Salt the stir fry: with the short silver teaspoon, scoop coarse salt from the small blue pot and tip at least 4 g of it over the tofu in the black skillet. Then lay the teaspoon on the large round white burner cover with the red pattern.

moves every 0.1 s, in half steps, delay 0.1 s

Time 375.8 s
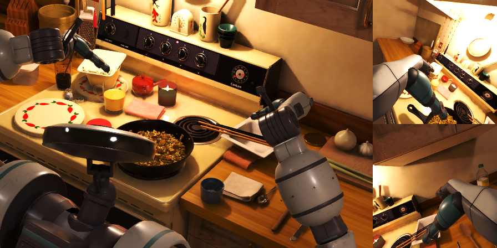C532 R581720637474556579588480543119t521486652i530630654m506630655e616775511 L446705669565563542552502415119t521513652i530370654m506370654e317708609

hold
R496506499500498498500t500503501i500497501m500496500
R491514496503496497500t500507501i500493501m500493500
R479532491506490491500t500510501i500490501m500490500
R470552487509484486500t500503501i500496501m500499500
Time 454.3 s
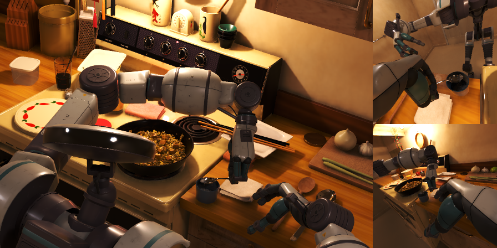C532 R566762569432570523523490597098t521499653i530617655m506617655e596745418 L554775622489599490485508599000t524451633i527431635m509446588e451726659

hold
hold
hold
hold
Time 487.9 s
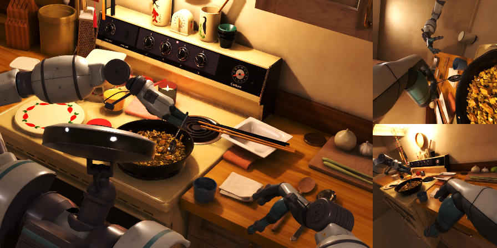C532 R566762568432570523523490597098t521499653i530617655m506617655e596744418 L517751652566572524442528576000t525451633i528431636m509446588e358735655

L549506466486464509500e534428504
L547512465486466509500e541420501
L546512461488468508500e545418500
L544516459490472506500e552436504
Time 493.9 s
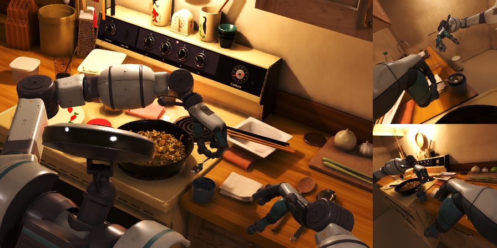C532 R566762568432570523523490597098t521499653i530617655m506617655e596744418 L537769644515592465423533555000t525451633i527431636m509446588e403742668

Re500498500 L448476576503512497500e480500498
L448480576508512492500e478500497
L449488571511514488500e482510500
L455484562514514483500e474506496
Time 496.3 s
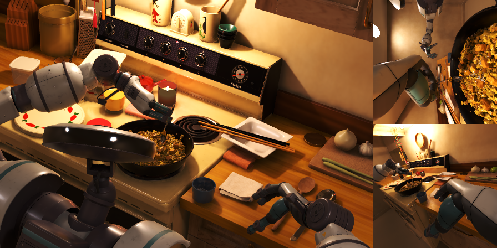C532 R566762569432570523523490597098t521499653i530617655m506617655e596744418 L505753671584552514470522593000t525451633i527431636m509446588e354758653

hold
hold
hold
L494498507498498502500
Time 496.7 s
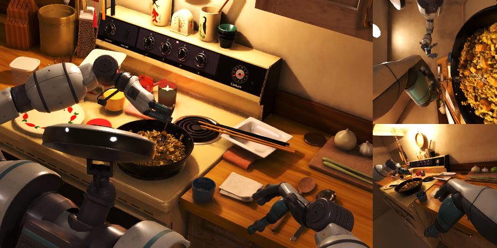C532 R566762569432570523523490597098t521499653i530617655m506617655e596744418 L505753671584552514470523593000t525451633i527431636m509446588e354758653

L485494513495494505500
L472490524490488510500
L462486532484482515500e478474489
L454484541480478518500e474470486
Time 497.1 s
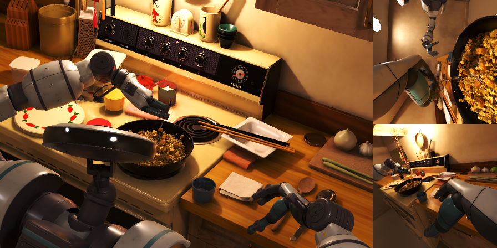C532 R566762569432570523523490597098t521499653i530617655m506617655e596745418 L500752675579559517461527588000t525451633i527431636m509446588e351755651

L449480544477478519500e476472486
L446480547477476521500e478474487
L446482547477476521500e484478490
L447486545477476519500e480482487
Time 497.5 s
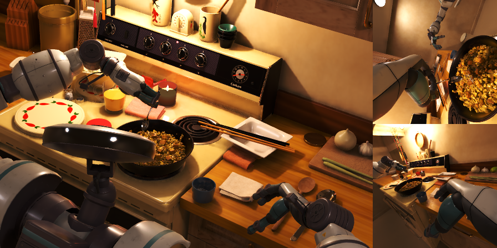C532 R566762569432570523523490597098t521499653i530617655m506617655e596745418 L489749685567572518443534575000t525451633i527431636m509446588e347750649

L444492541477476519500e482484488
L439500535477474519500e475488482
L436508531477474519500e472488479
L433514526476474517500e468492476
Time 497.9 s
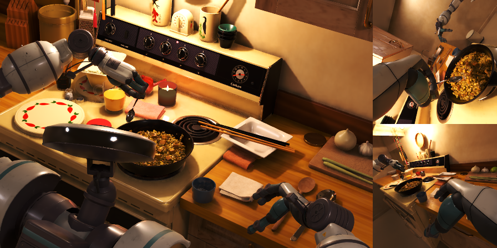C532 R566762568432570523523490597098t521499653i530617655m506617655e596744418 L475749693553583515426536557000t525451633i527431636m509446588e342747645

L433518524476474517500e468492476
L431520523476474517500
L431516525476476517500
L431516525476476517500
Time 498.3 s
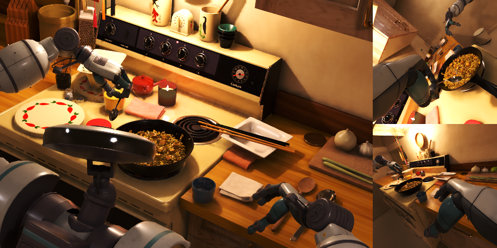C532 R566762569432570523523490597098t521499653i530617655m506617655e596745418 L462753697542590509415536538000t525451633i527431636m509446588e336746642

L431518525476474517500
L433520526476474517500
L433518526476474517500
L431520525475476519500
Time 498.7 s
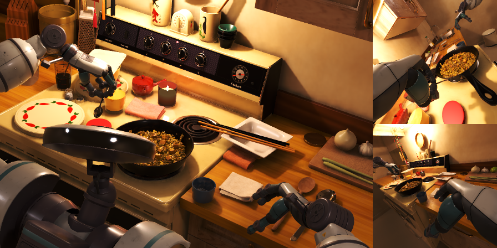C532 R566762568432570523523490597098t521499653i530617655m506617655e596745418 L447757702530595499406530516000t525451633i527431636m509446588e332746638

L431520525475476519500e488494489
L431520525476474517500e488492489
L431518525476474517500
L431520525476474517500
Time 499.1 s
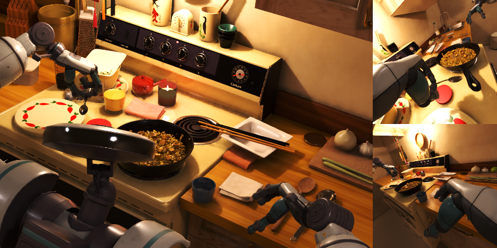C532 R566762568432570523523490597098t521499653i530617655m506617655e596744418 L430761707518597484402517491000t525451633i527431636m509446588e329746634

L433522526476476517500
L433524526478478518500
L435528526482482514500
L437538527488488510500
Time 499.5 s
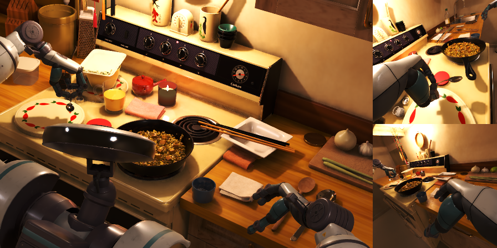C532 R566762569432570523523490597098t521499653i530617655m506617655e596744418 L418765711512595471403505475000t525451633i527431636m509446588e328746634

L440546528492492506500
L444552528
L447554527
L454550522
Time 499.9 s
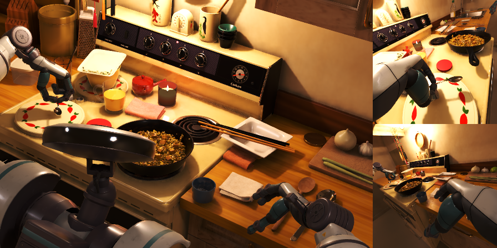C532 R566762569432570523523490597098t521499653i530617655m506617655e596744418 L405775717510594467405500470000t525451633i527431636m509446588e327748633

L465542519
L481532512
L493526505
L498520502
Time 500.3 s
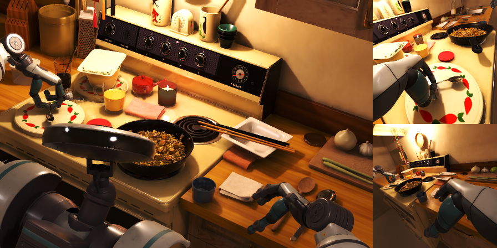C532 R566762569432570523523490597098t521499653i530617655m506617655e596744418 L399784720510594468405500470000t525451633i527431636m509446588e326749632

L498518500
L500512500
L500508500
hold
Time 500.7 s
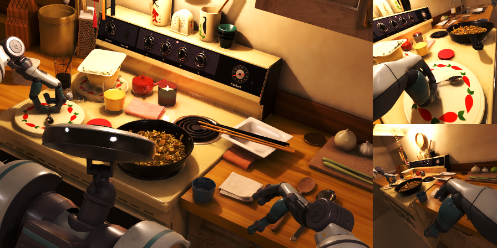C532 R566762568432570523523490597098t521499653i530617655m506617655e596744418 L399786720510594468405500470000t525451633i528431635m509446588e326750632

L500508500
hold
hold
Lt500499500i500502499
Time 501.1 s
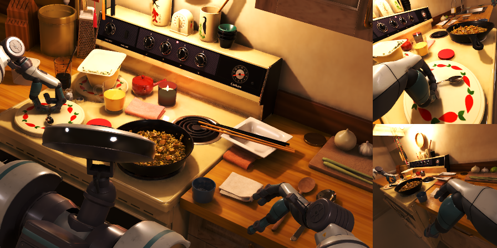C532 R566762568432570523523490597098t521499653i530617655m506617655e596744418 L399786720510594468405500470000t525451633i528431635m509446588e326750632

Lt500501500i500501500
Li500499500
L500508500t500501500
Lt500501500i500498500
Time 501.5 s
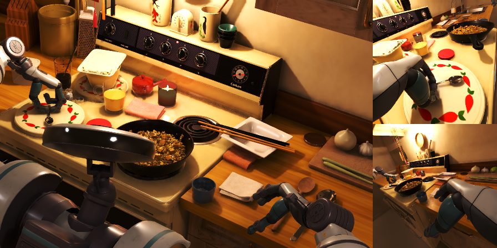C532 R566762568432570523523490597098t521499653i530617655m506617655e596744418 L399787721510594468405500470000t525453633i528431635m509446588e326750632

Lt500502500i500498500
Lt500505500i499494500
Lt500511501i499490501m500500502
Lt499514501i498489500m500500503
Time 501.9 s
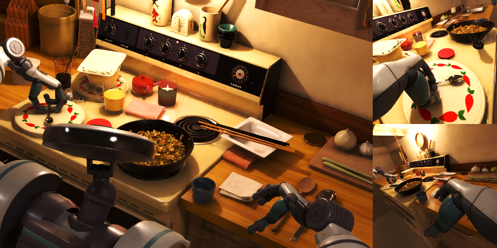C532 R566762568432570523523490597098t521499653i530617655m506617655e596744418 L399787720510594468405500470001t525457632i527425635m509446589e326750632

Lt499513501i498491500m500500504
Lt499510501i498493500
Lt499504501i499498501
Lt500499500i500502500
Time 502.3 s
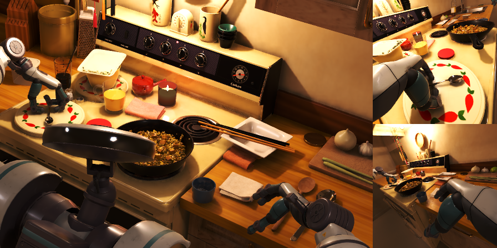C532 R566762568432570523523490597098t521499653i530617655m506617655e596744418 L399787720510594468405500470017t524469633i526416635m509446592e326750632

Lt500491498i501509498m500500497
Lt501485495i502514494m500501496
Lt502483494i503515493
L502498500t501490497i501508497m500500496
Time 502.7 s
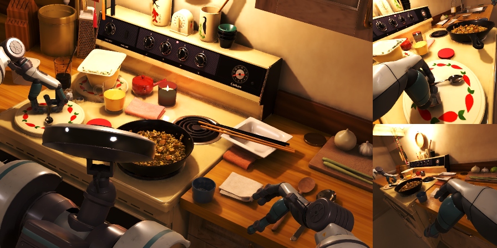C532 R566762569432570523523490597098t521499653i530617655m506617655e596744418 L399787720510594468405500470001t525458630i527427631m509446589e326750632

L502492500t499509503i498489506m500500503
L500486500t498513505i497486506m500500503
L500478500m499499505
L500468498t499505502i499496501e500488502
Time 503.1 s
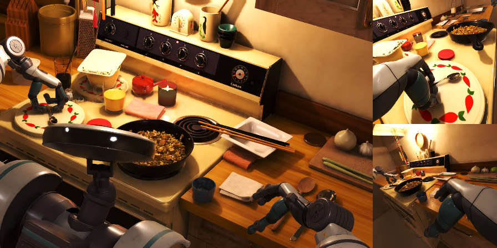C532 R566762569432570523523490597098t521499653i530617655m506617655e596744418 L399784721510594468404500470013t524465633i526418636m509446591e326749632

L501456494t500504500i500497499
L501442488502500500500m500500501
L500432482504500501500t500507501i499494500
L501424476512500501500t500502500i499498500
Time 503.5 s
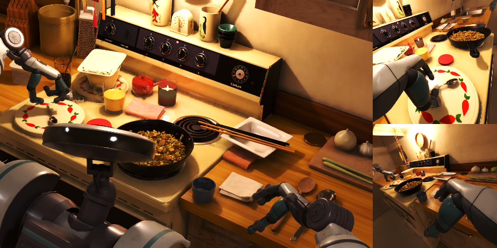C532 R566762569432570523523490597098t521499653i530617655m506617655e596744418 L399773718510595469405500470019t524470633i525414635m508446593e325747631

L503422470522500501500t500504500i499496500
L503424462528500502500i500498500
L503428460530500503500t500506501i499495501
L502440466526500502500t501502500i500498500
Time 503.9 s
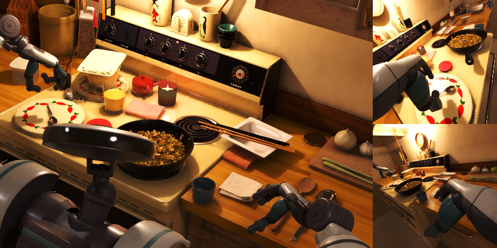C532 R566762568432570523523490597098t521499653i530617655m506617655e596744418 L400758712508599487405504471025t524474633i525410635m508446593e319746624

L501460478518500500500t500505503i499495503
L501480488510500500500t497506509i498494509
L501492496t496509514i497491513
Lt498509515i498491515
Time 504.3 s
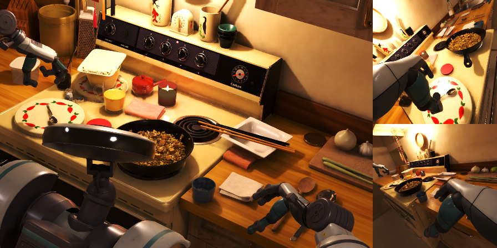C532 R566762569432570523523490597098t521499653i530617655m506617655e596744418 L400752709507600497405506471037t522481642i522402645m508446593e316745621

Lt500510511
Lt502511506i500491505
Lt502509502i500491501
Lt501506500
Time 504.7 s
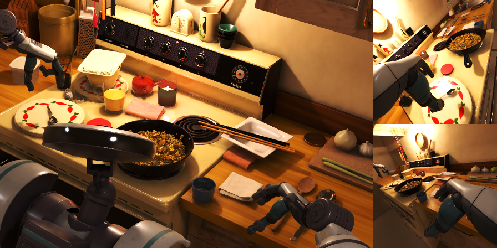C532 R566762569432570523523490597098t521499653i530617655m506617655e596744418 L400752709508600497405506471056t523494654i521390655m508446593e316745621

hold
Lt498502500
hold
hold
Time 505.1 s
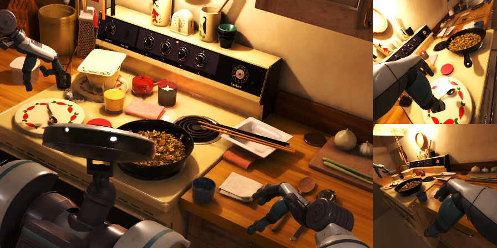C532 R566762569432570523523490597098t521499653i530617655m506617655e596744418 L400752709508600497405506471061t521498653i521387654m508446593e317745621

hold
hold
hold
hold
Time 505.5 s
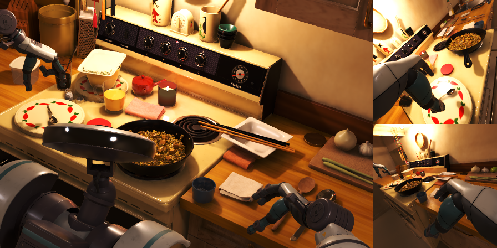C532 R566762569432570523523490597098t521499653i530617655m506617655e596744418 L400752709508600497405506471061t521498654i521387654m508446593e317745621

hold
hold
hold
hold
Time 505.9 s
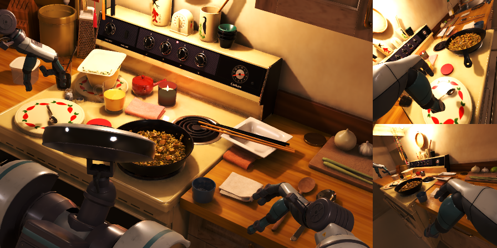C532 R566762569432570523523490597098t521499653i530617655m506617655e596744418 L400752709508600497405506471061t521498654i521387654m508446593e317745621

done
